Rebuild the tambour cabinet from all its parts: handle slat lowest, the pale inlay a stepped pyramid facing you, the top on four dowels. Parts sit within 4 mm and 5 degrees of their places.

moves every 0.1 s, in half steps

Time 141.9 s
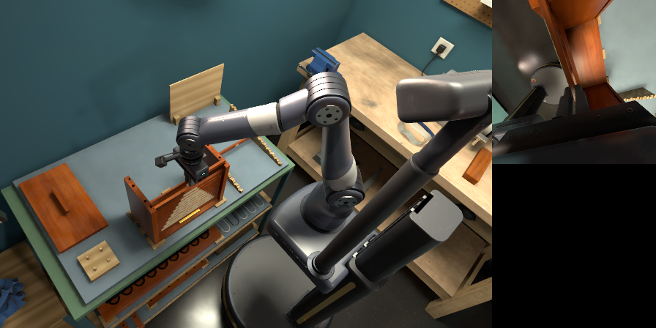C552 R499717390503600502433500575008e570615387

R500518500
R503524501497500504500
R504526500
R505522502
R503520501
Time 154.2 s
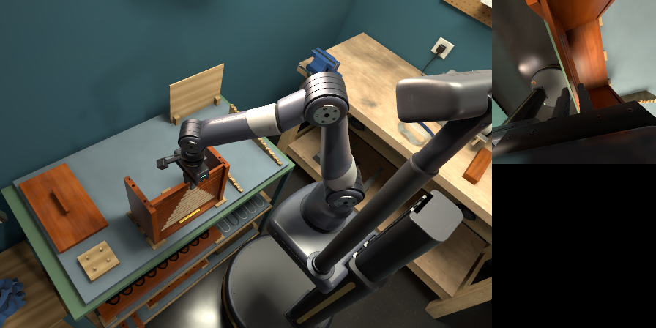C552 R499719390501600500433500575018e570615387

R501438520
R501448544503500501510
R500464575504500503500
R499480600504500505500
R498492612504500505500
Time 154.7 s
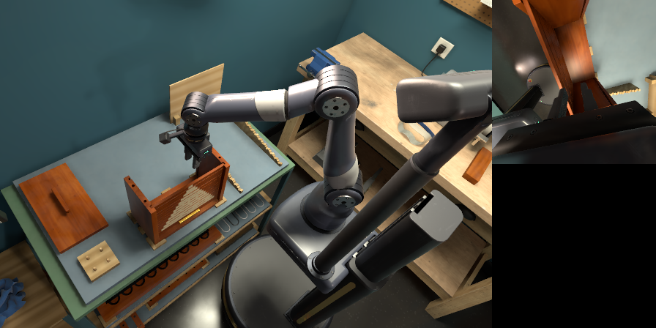C552 R499707405498600502434497575028e575613392

R498498612504500505500
R501502613506500504500
R501502613506500504500
R500504611504500505500
R497502610504500505500
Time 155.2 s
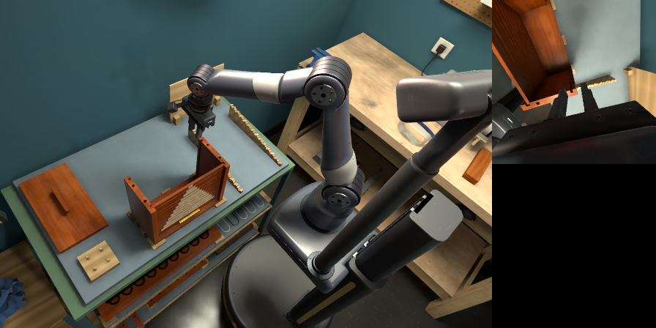C552 R498708435495600506434492574028e573616403

R498502612506500504500
R499502609507500505500
R500502611507500505500
R502502610504500505500
R501502608504500505500
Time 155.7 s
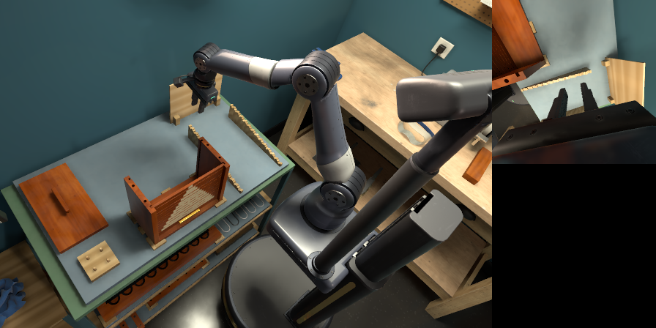C552 R498709465491599510434487574028e569622416

R499502609506500504500
R499502609506500504500
R499502609505500506500
R500502611505500506500
R499504609506500504500
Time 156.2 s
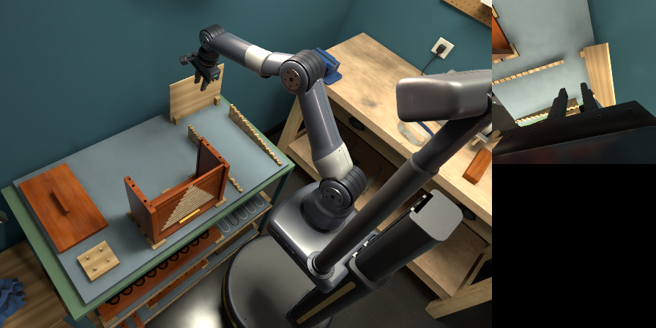C552 R497710495487598514434481573028e565633431

R498508607506502504500
R495518605504502505500
R493528601504500505500
R490534580
R488534550
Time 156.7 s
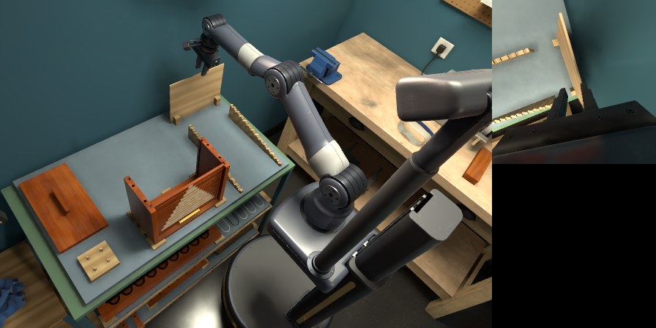C552 R495716522485597517435477573028e560656448

R492526524
R497512508503500501500
R501500502
hold
hold
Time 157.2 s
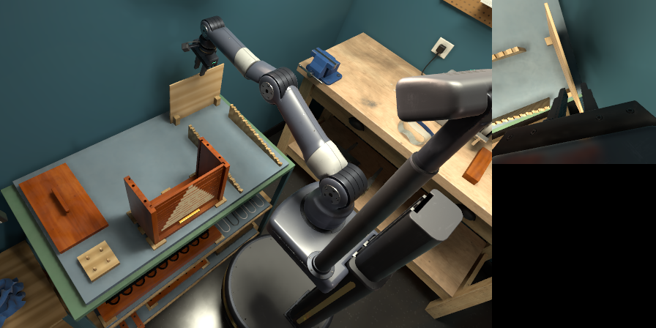C552 R494719526484597518435476572028e558663451

R499516503
R497532504
R496540506
R495534504
R497520504
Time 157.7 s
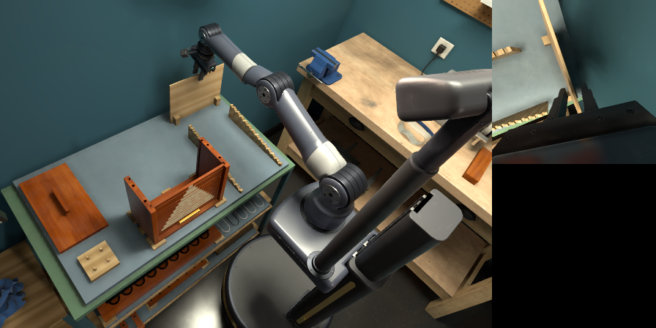C552 R493728527484597518435476572028e557668452

hold
hold
R504498498500500500472
hold
hold
hold
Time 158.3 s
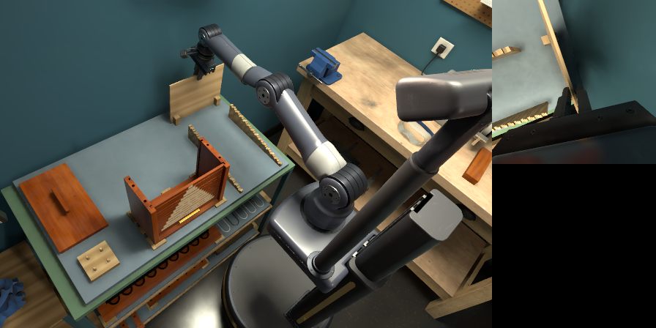C552 R493728527484597518435476572009e557669452

hold
R500498500501500502500
hold
hold
R502484499
R503468496
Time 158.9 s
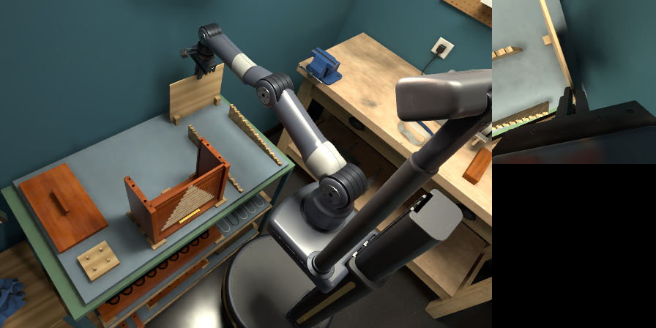C552 R493726527485597517435477573008e557669452

R506458495501500502500
R509462491500500500500
R514468487497500499500
R518472482496500495500
R521478479495500494500
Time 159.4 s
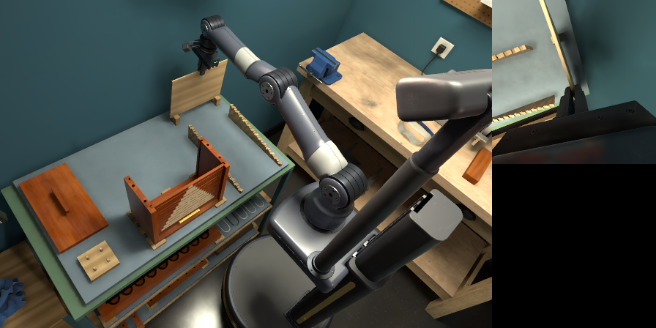C552 R497719523488598513434482573006e558663451

R519478480496500495500
R514472487497500499500
R511460490
R520446482496500497500
R531432467493500495500
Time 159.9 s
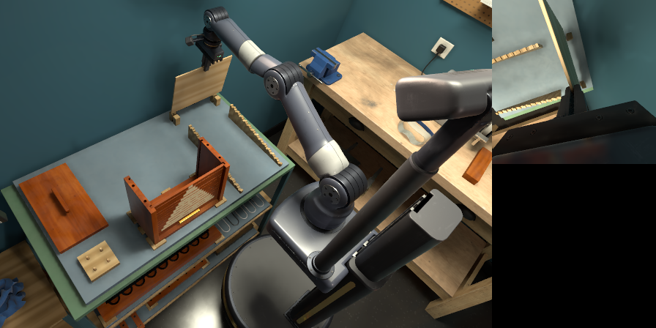C552 R501709518491599510434487574004e560655448

R545422456492500493500
R557420448492500493500
R567422446495500494500
R571430444496500495500
R574434442496500497500
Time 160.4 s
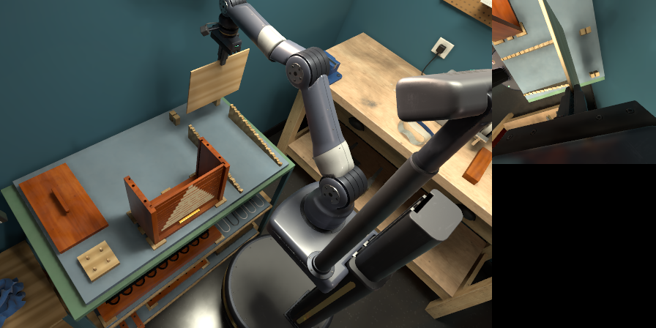C552 R517689504496600504433494574004e571634438

R575436440496500497500
R575436440496500497500
R576438441496500497500
R576438441496500497500
R574438442498500496500
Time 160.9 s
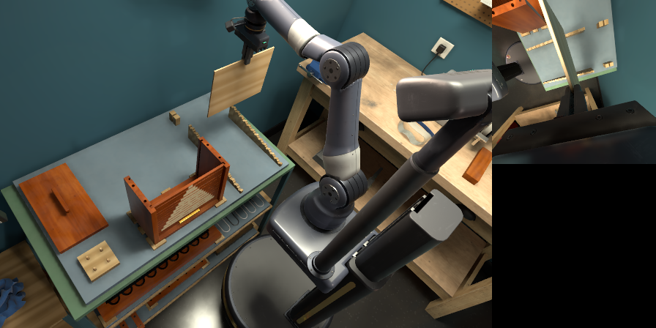C552 R536673488498600502433497575004e587616421

R574438442498500496500
R573440443496500497500
R558452454496500497500
R541466469
R520482486
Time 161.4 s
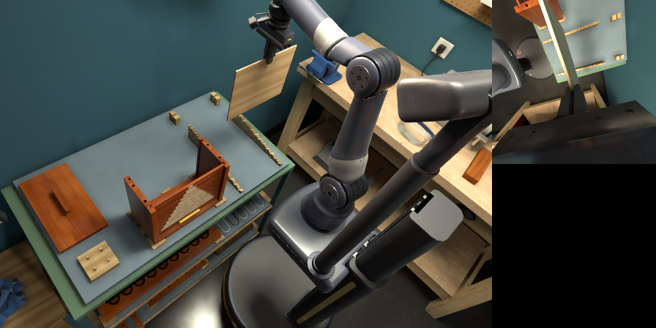C552 R551661476500600500433500574004e598608408

hold
hold
hold
hold
B500502500
B500509500
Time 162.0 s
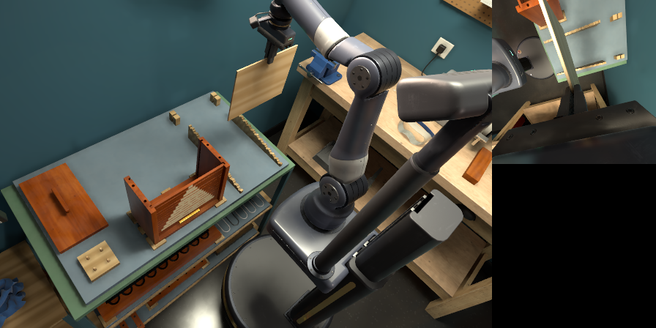C552 R551661476500600500433500574004e599608407

B500519500
B500529501
B500539501
B500547501
B500554501
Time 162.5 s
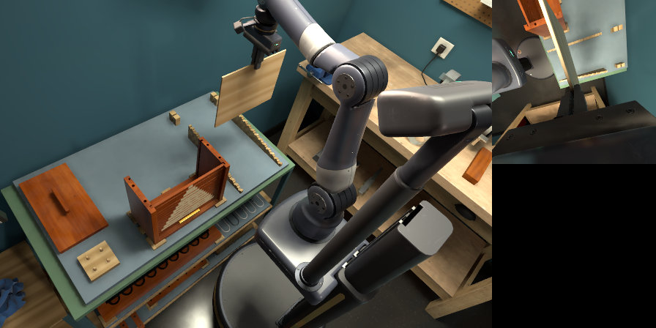C552 R538661465500600500433500574004e586608396

B500559501
B500564501
B500568502
B500568502
B500568501
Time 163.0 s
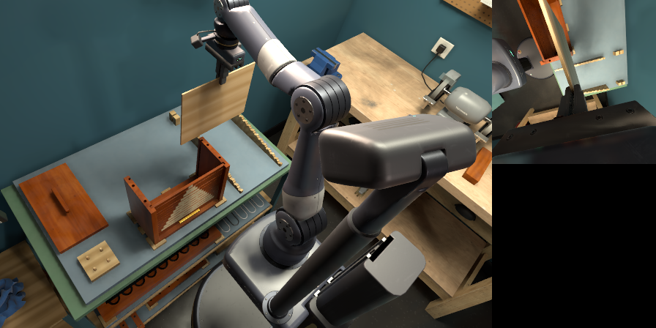C552 R511661441500600500433500574004e559608372

B500566501
B500564502
B500557502
B500551501
B500544501
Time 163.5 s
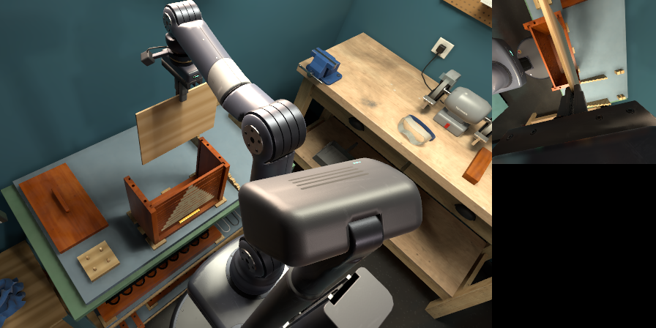C552 R486661419500600500432500574004e535608351

B500535501
B500525500
B500516500
hold
hold
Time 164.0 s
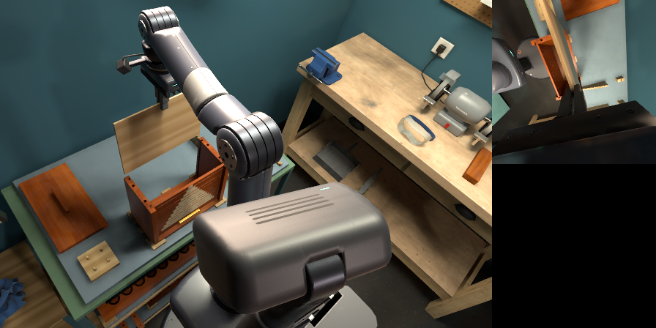C552 R477661410500600500432500573004e526608342

hold
hold
hold
R505504497503502496500
R509512496505504493500
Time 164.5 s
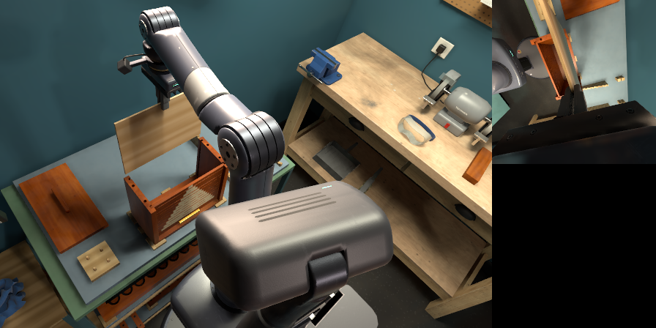C552 R477661411501600501433500574004e526608342

R506516495
R503518496
R504512498
hold
hold
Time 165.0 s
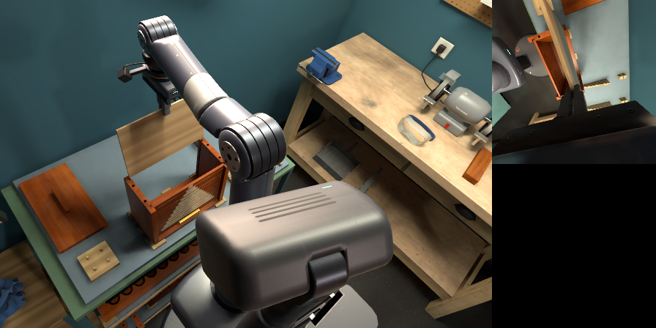C552 R478665410504600502433501575004e526608341

hold
hold
hold
R500498500
R499498498
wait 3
R504504500502500499500
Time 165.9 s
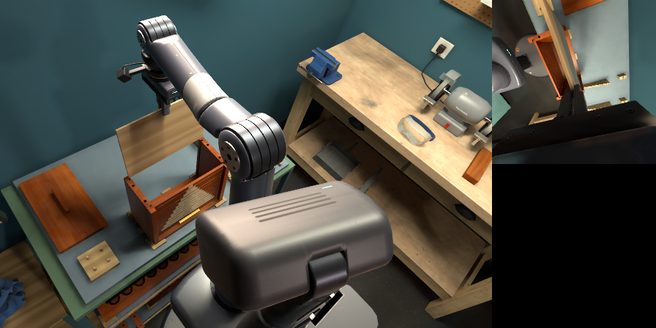C552 R478665410504600502433501575004e526608341

R505510502
R503512501
R501514497
R498512496
R498510496
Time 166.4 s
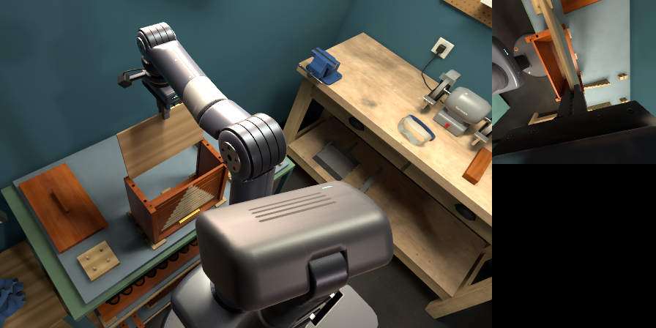C552 R478669410504600503433500575004e526607341

R501512497498500501500
R502512499
R503506501
hold
hold
R506516504497500504500
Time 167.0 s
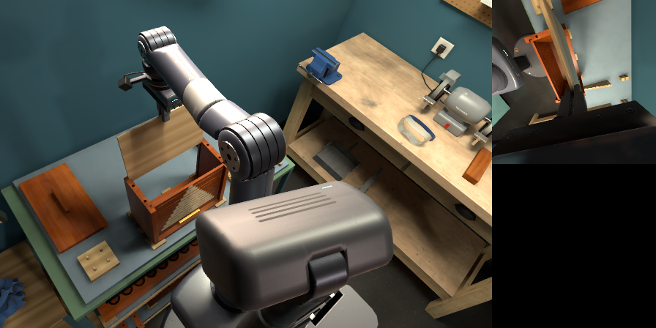C552 R478671410504600502433501575004e526608341

R511536508495500504500
R510558506
R506570504498500501500
R504580500
R502586499
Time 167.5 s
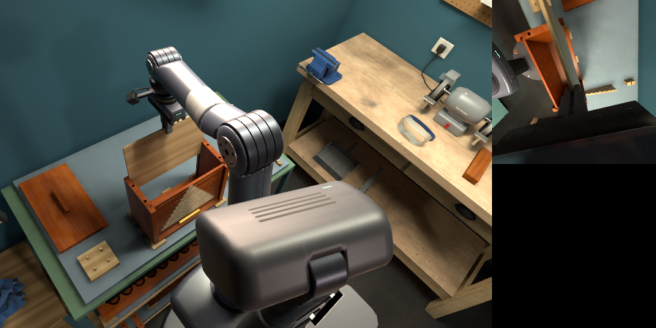C552 R479687411501600500433501575004e525608344

R502590499
R502588499
R502588499
R502586499
R502578499
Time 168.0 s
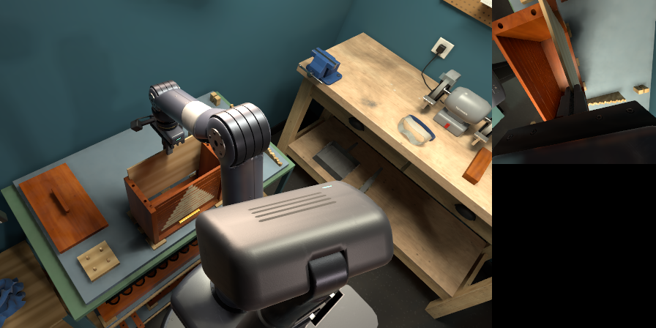C552 R479712411501600500433501575004e520612351

R502566499
R502544499
R504526498
R502510499
R502502499
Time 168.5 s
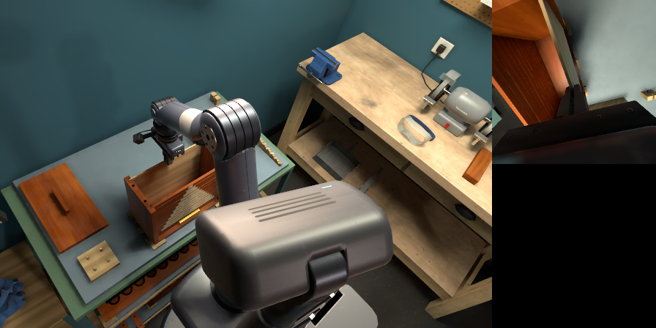C552 R479724411501600500433501575004e517614356

hold
hold
R502500499500500500513
hold
hold
hold
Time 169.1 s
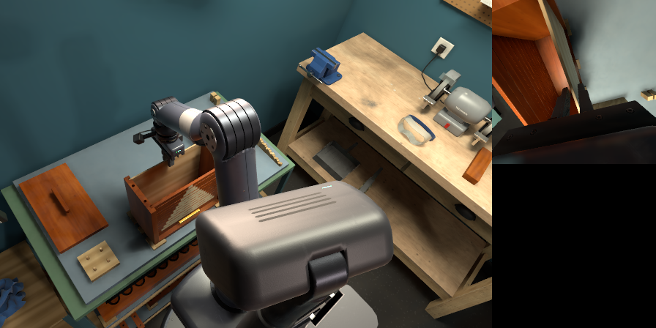C552 R480724411501600500433501575017e517614356

R502486499
R502464499
R498446496
R495442489
R484452470
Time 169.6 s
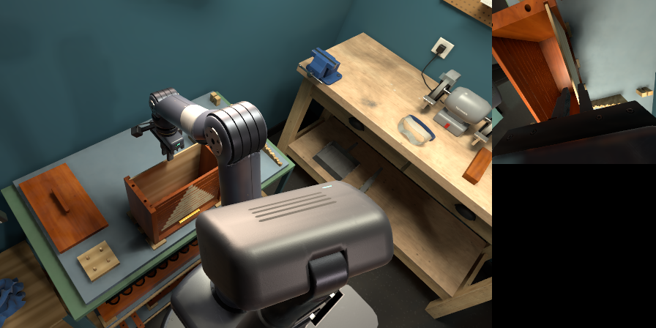C552 R479714410501600500433501575017e520612351

R468468442
R454482418
R450494409
R449500407499500503500
R450502404
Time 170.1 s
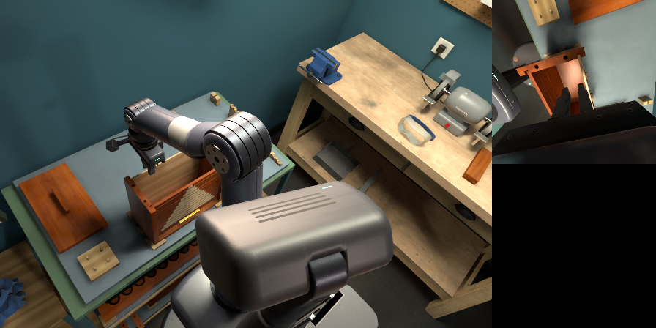C552 R467710390501600500433500575017e520609341

R451500406
R448502405
R448506405
R449508407
R451518411
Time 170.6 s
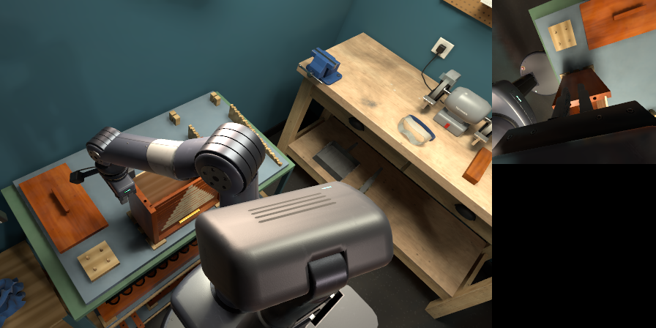C552 R453711364501600500433500575017e517608333

R452534414
R457556423
R465572437
R475588452
R484598470
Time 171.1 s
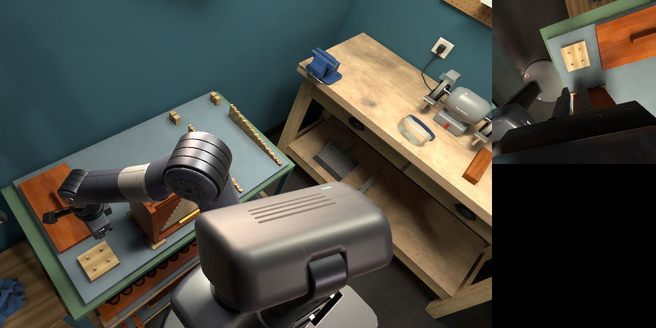C552 R441727346501600500433500575017e503613331

R492604484
R497606495
R500606500
R503604501500500500500
R504588500
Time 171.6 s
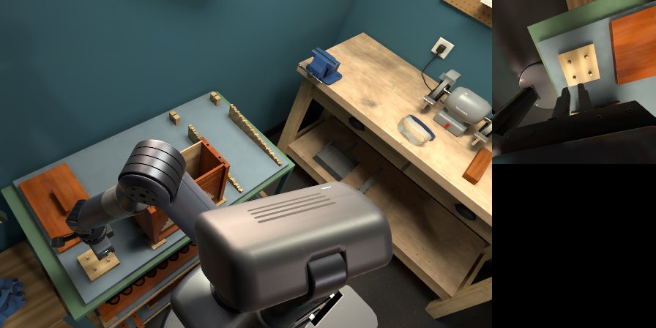C552 R440756343501600500433501575017e483626334

R503566501
R503538501
R503514501
R503500501
hold
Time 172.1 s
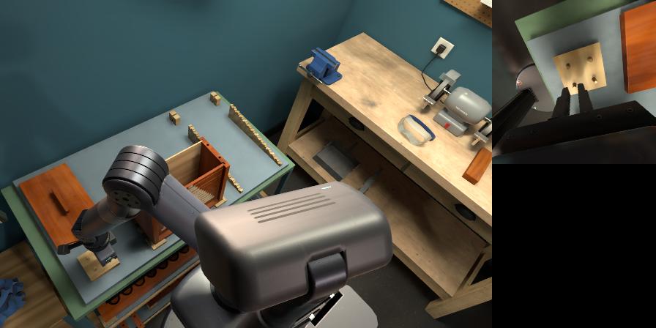C552 R440766343501600500433501575017e477632335

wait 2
R502514499
R502528499
R501532502
R501526502
R503514501
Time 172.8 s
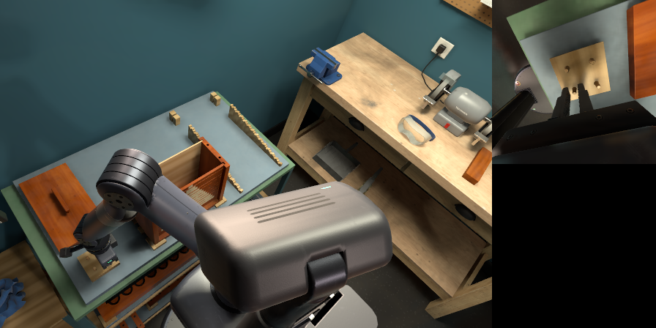C552 R440772344501600500433501575017e473636336

hold
hold
R502500499500500500482
hold
hold
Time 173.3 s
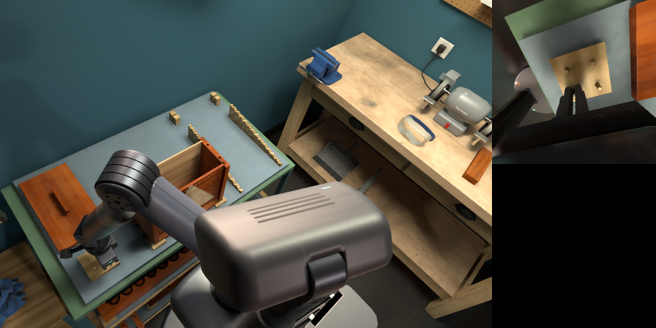C552 R440773343501600500433501575007e472637336

R503498501
hold
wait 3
R503476501
R503452501
R502430499
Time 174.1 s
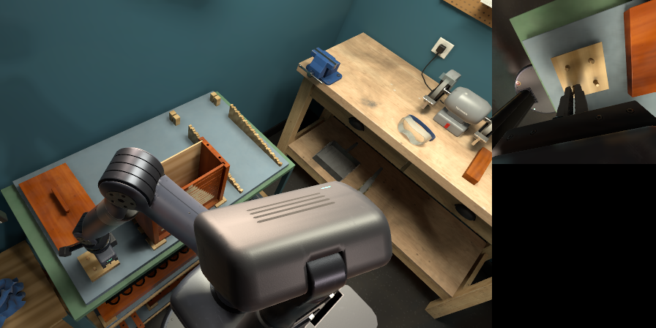C552 R440768344501600500433500575007e476633335

R502418499
R502404499
R503396501
R503392501
R504394503
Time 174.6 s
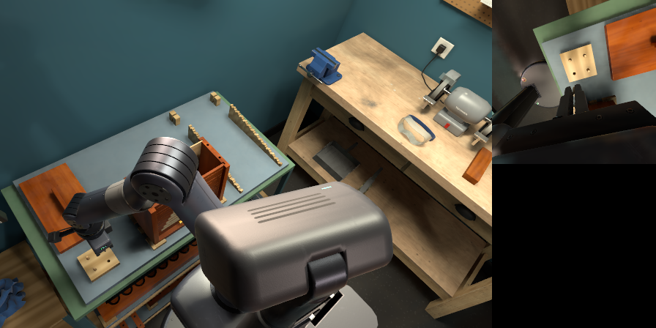C552 R440742343501600500433500575007e493619332

R508394507
R512396512
R524398522
R535406532
R551422547
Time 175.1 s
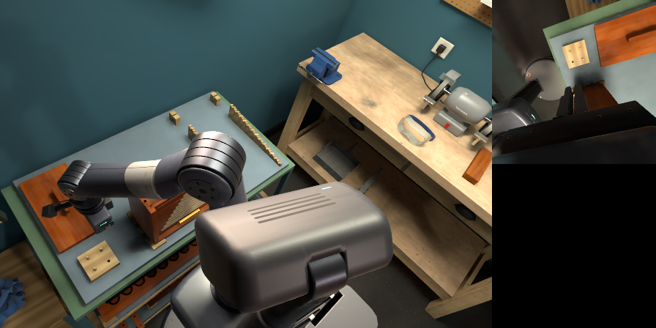C552 R445714348501600500433500575007e512609329

R563440558
R572460567
R577480572
R577494574
R580500575
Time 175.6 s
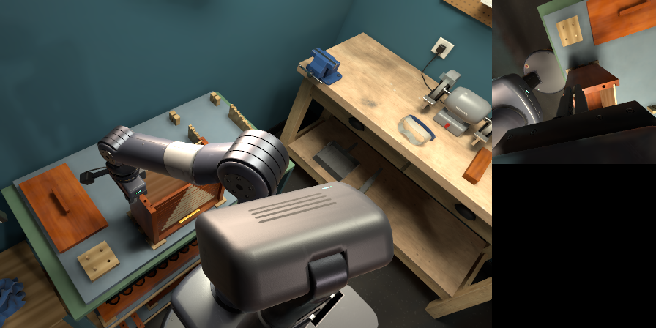C552 R464705365500600499433501575007e527606329

R581502577
R581504577
R581504577
R580504575
R581504577
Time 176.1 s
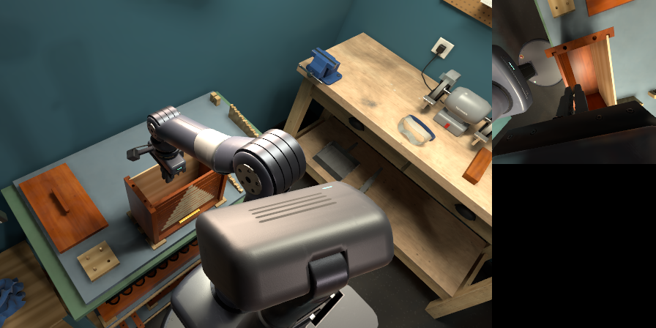C552 R485705384500600499433501575007e533605330

R581504577
R581504577
R581504577
R579506573
R576508570
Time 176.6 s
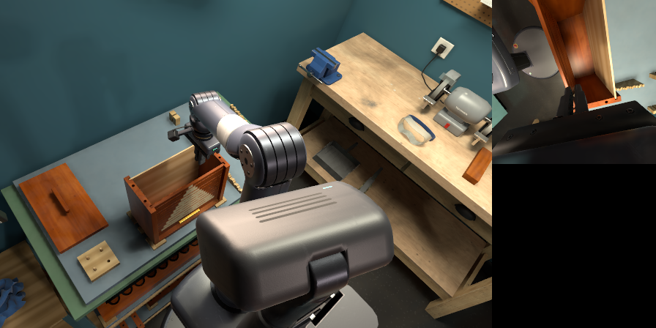C552 R507706404500600499433501575007e534606337

R561512557
R546512545
R533514533
R525516525
R517522516
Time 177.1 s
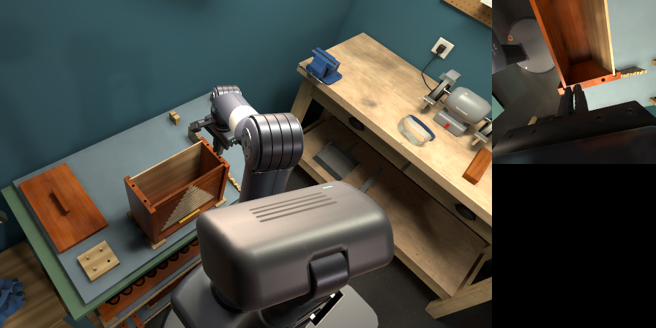C552 R518710415500600499433501575007e535608346

R511522508
R505516502
hold
R500500500
hold
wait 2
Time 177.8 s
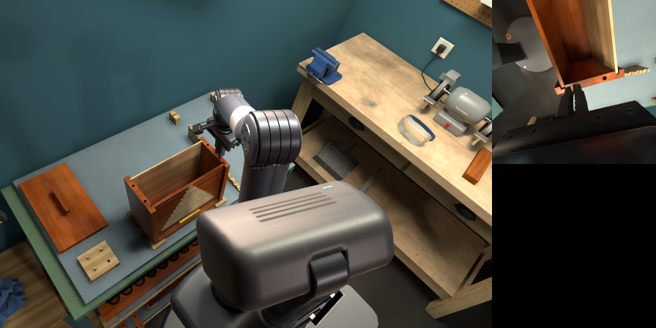C552 R520713416501600500433501575007e535608348

R500504500
R500510500
R500512500
R502510499
R501506497
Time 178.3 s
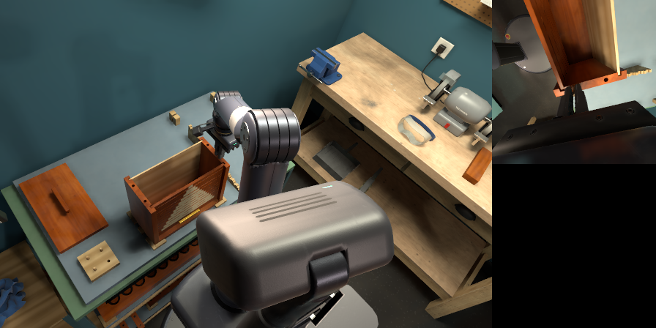C552 R520715416501600500433501575007e535609349

hold
hold
hold
R500506500
R500512500
R502514499
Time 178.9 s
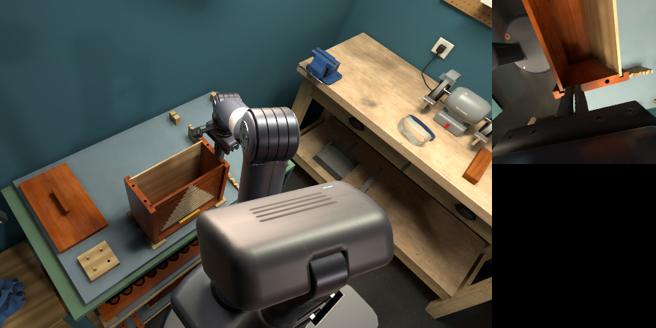C552 R520717416501600500433501575007e534609350

R502512499
hold
hold
hold
R502500499500500500511
hold
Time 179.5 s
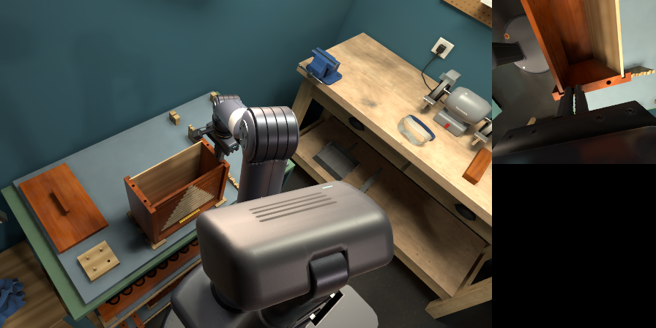C552 R520718416501600500433501575011e534609351

hold
hold
R499490498
R499470498
R487458491
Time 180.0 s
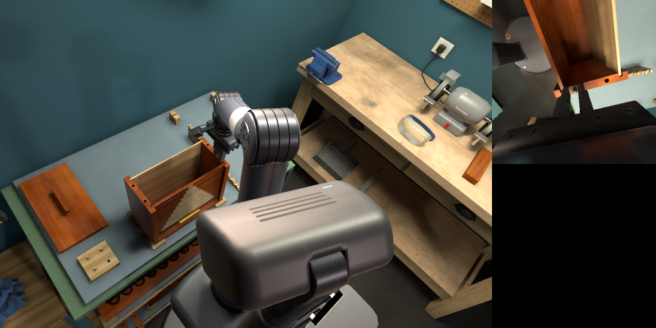C552 R519714416501600500433501575018e535609349

R466460474
R444472456
R429486443
R419494437
R413498435499500503500
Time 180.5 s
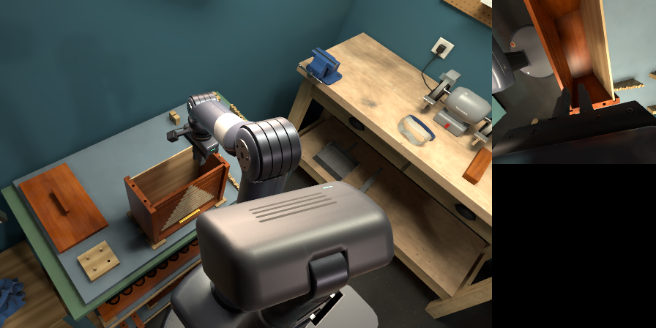C552 R501709403501600500433501575018e533606340

R413502433
R415502434
R415502434
R415502434
R415502434
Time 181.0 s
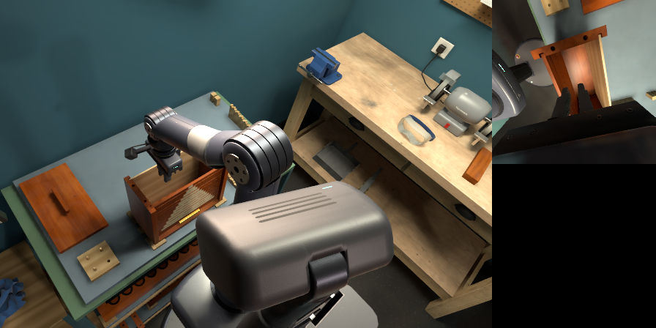C552 R478710385501600500433500575018e528606335

R415500434
R413500433
R413502433
R413504435
R415508434
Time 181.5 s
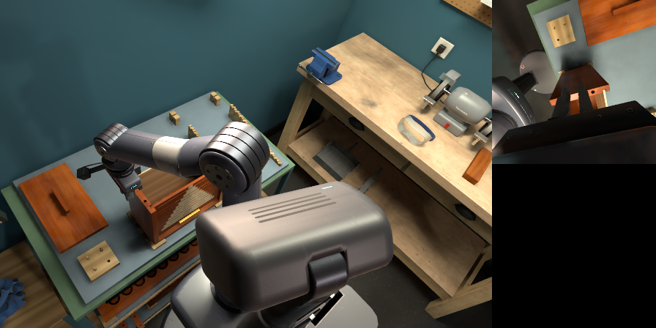C552 R455710368501600500433500575018e519608334

R416520436
R421534440
R430554447
R441574455
R456588468
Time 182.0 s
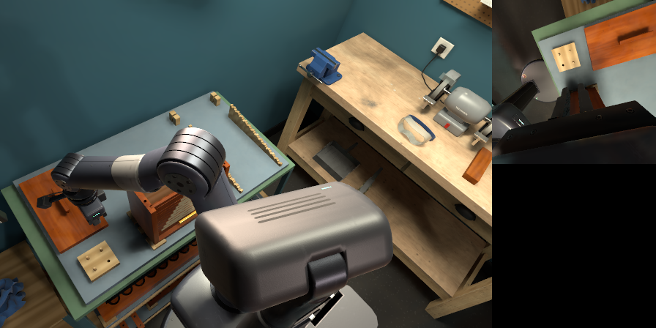C552 R436724354501600500433500575018e502614334

R472598478
R486604489
R496606497
R500606500
R503604501
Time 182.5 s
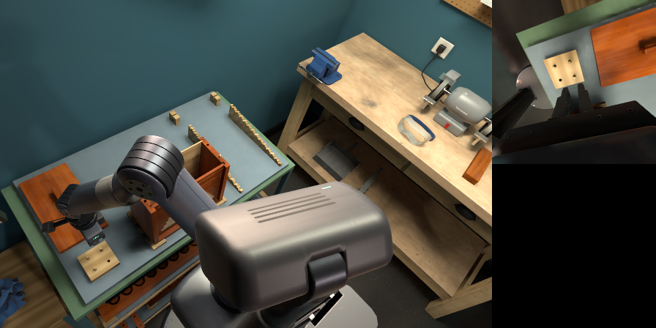C552 R432753352501600500433501575018e483626337

R503590501
R503566501
R503538501
hold
hold
